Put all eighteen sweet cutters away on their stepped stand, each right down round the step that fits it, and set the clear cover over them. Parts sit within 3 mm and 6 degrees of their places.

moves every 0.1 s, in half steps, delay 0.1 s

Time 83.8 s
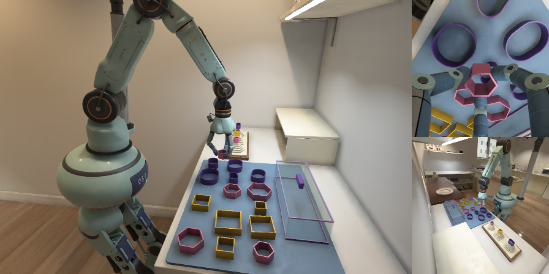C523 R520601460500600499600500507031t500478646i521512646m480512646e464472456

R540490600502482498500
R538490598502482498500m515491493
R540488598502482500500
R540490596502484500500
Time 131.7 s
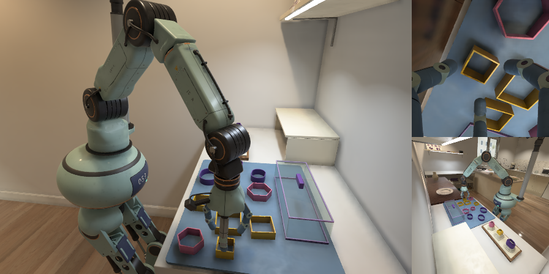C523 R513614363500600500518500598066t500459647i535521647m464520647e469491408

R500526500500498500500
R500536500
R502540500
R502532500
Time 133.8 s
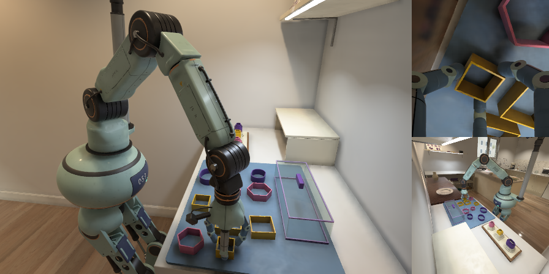C523 R514623364500600500517500599049t500469646i529516646m472516646e472496405

R503440521
R507430542
R515442569
R517464592
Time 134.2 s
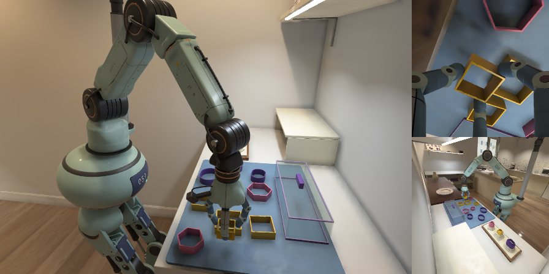C523 R515610372501600499517500599049t500469646i529516646m472516646e468486414

R519482601
R521490603
R519492603
R519492605
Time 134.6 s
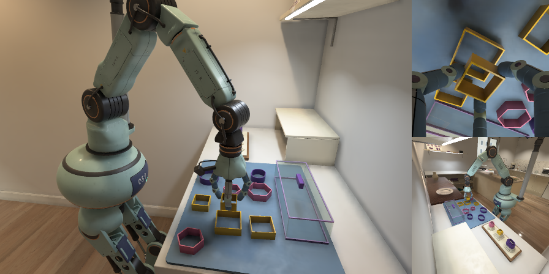C523 R518607392500600499517501599049t500469646i529516646m472516646e468482423

R519492605
R519492603
R521492605
R521492605
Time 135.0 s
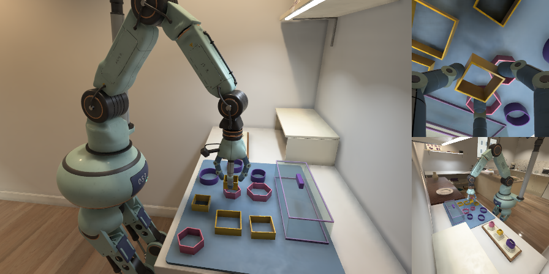C523 R523605418500600499517501599049t500469646i529516646m472516646e468477437

R519492601
R519492603
R519494603
R519494603
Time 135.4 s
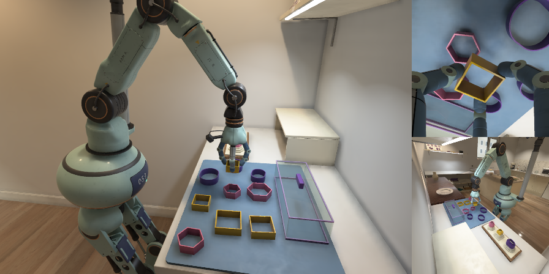C523 R527603441500600499517500599049t500469646i529516646m472516646e469476447

R519492603
R519492603
R521492603
R519494603
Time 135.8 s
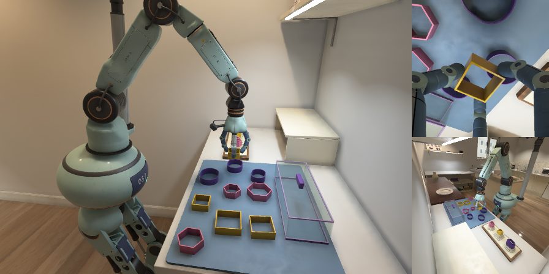C523 R531602463500600500517500599049t500469646i529516646m472516646e470477457

R519494603
R521492603
R519492603
R519494603
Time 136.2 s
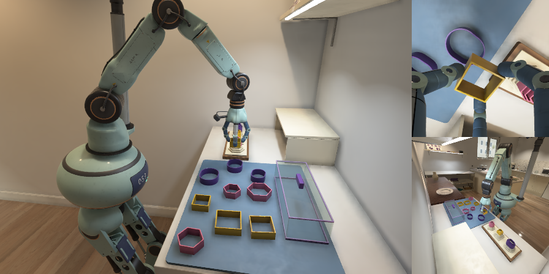C523 R534600486500600500517500599049t500469646i529516646m472516646e472480467

R521494603
R521492603
R519492603i491494497
R519494603
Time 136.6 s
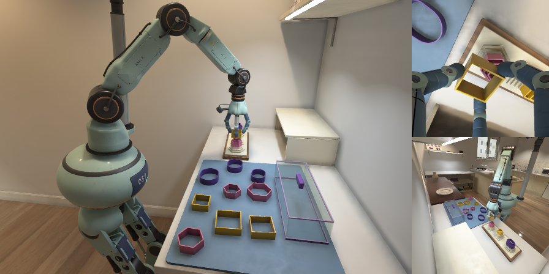C523 R538598509500600500517500599049t500469646i529516646m472516646e475485478

R519496601
R520500599
R517514588
R513526569
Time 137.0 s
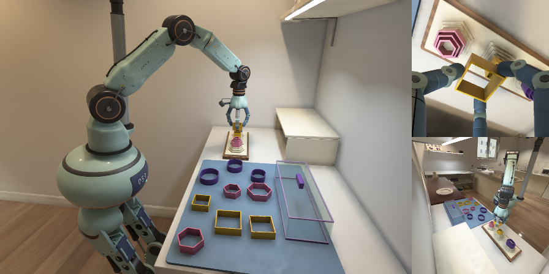C523 R542598528500600500517500599049t500469646i530515646m472516646e477491486

R507532540
R504530515
R502518502
hold
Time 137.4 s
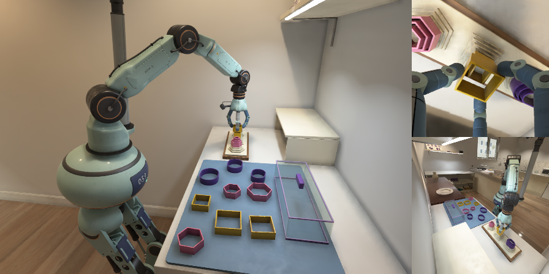C523 R543605536500600500517500599049t500469646i530515646m472516646e481499492

hold
R500504500500502500500
R500508500500504500500
R502518500
R500526500
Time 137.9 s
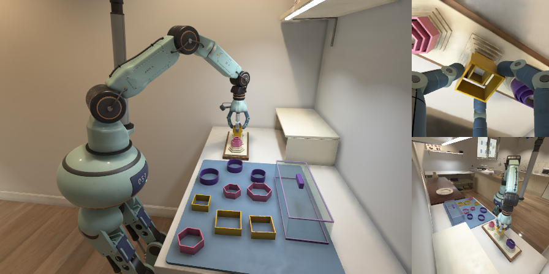C523 R543606536500600501518499598049t500469646i530515646m472516646e481499493

R500532500
R500534500
R500528500
R500518500
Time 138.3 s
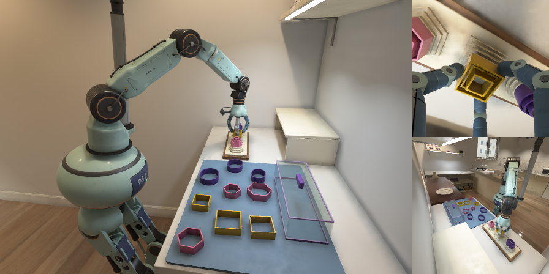C523 R543613536500600501519499598049t500469646i530515646m472516646e483503494

R500510500
Ri490496497m509495497
hold
hold
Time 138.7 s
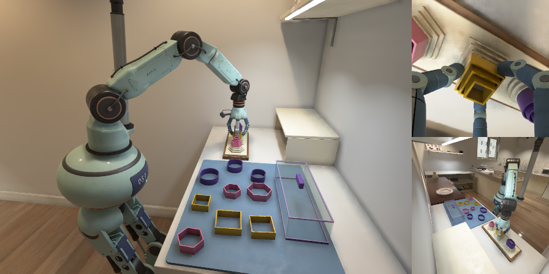C523 R543615536500600501519499598049t500469646i530515646m472516646e483504494

Rt500503499i495498499m504497499
Rt500499500i500499500m501500500
Rt500498500i502501500m498501500
Rt500496500i504502500m497502500
Rt500492500i506504500m494504500
Ri504504500
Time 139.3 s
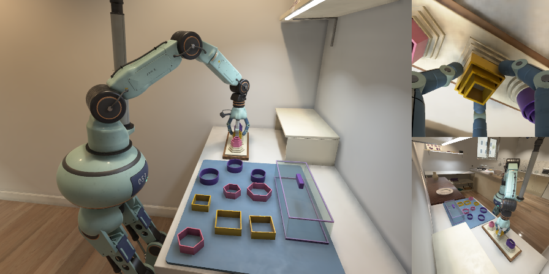C523 R543615536500600501519499598055t500465646i532517646m469517646e483504494

Rt500496500i502502500
Ri500501500
R500488500m500501500
R500470498
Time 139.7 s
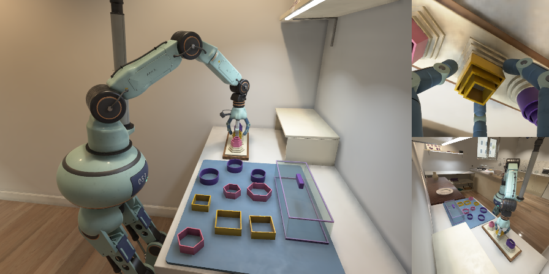C523 R543614536500600501519499598065t500460646i535520646m465520646e483504494

R497452483
R491442456
R486450429
R483476408500502500500
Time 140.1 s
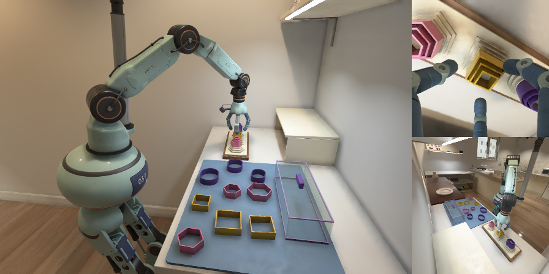C523 R542604529500600501519499598065t500460646i535520646m465520646e479494487

R481498397
R480504393498502502500
R479506395498502502500
R480508393500504500500
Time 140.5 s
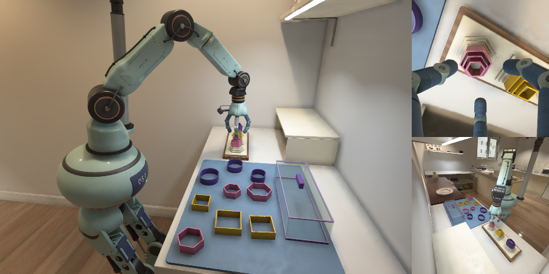C523 R538603507500600501520499598065t500460646i535520646m465520646e476485476

R480506393500504500500
R481506395
R481508395498504502500
R480508393
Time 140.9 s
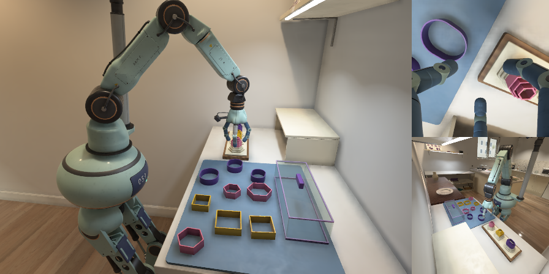C523 R534605484501600501522499598065t500460646i535520646m465520646e474481465

R480506393498504500500
R479506395
R481506395498502502500
R480508393498504502500
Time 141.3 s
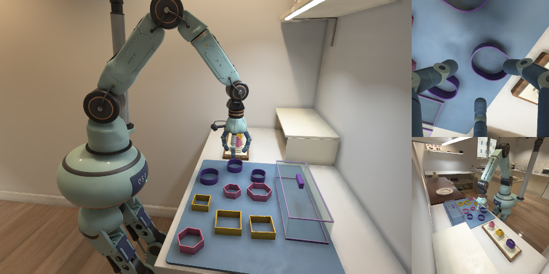C523 R530606460501600501525499597065t500460646i535520646m465520646e472478454

R481508395
R481508395498502500500
R482514404
R484522416500502500500
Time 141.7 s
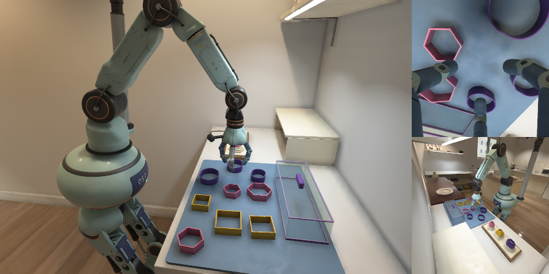C523 R526608437500600500527500596065t500460646i535520646m465520646e472478444

R488526439
R494528464
R496522485
R499510496
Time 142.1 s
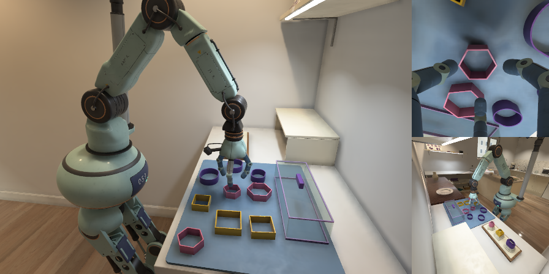C523 R524614426500600501527499596065t500460646i535520646m465520646e474482439

R500502500
hold
hold
R500514500
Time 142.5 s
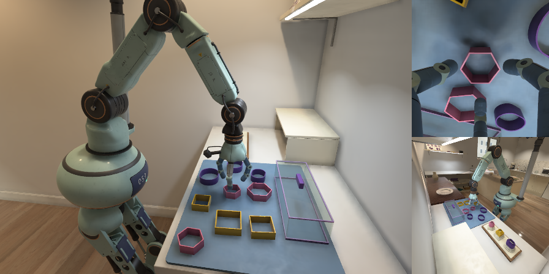C523 R524614426500600500527500596065t500460646i535520646m465520646e474482439

R500528500
R502536500
R502536500500502500500
R500532500
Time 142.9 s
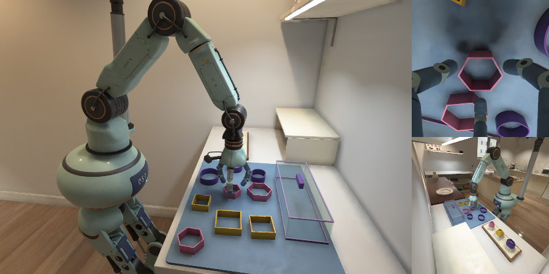C523 R524621426500600500528500596065t500460646i535520646m465520646e479486438

R500522500
R500512500
hold
hold
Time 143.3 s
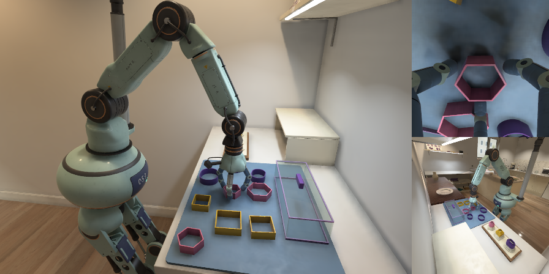C523 R525625426500600500528500596065t500460646i535520646m465520646e480488437

hold
Rt500504500i496498500m504498500
hold
Rt500504500i496498500m504498500
Rt500500501i499500500m500499500
Rt500509498i489494497m511493497
Rt500503500i498499500m502499500
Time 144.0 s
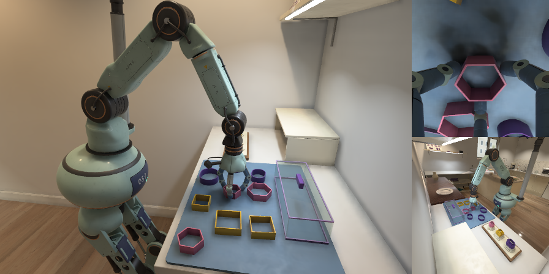C523 R525625426500600500528500596054t500465647i530517646m470517646e480488437

Rt500510497i488493496m512493496
Rt500518494i478487491m522487491
R500490500t500520493i475485489m525485489
R500474500t500517494i479488491m521488491
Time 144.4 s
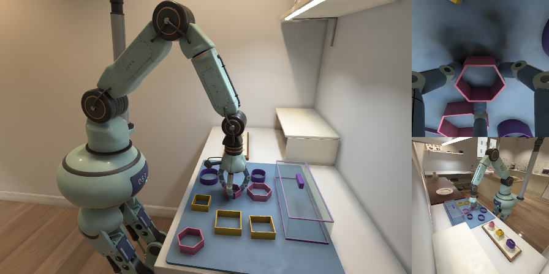C523 R525624426500600500528500596050t500467646i528516646m472516646e480487437

R503452509t500514495i482490493m518490493
R504432525500498500500t500512496i485492495m515492495
R510430550t500511497i487492496m514493496
R514446573500498502500t500510497i487493496m513493496
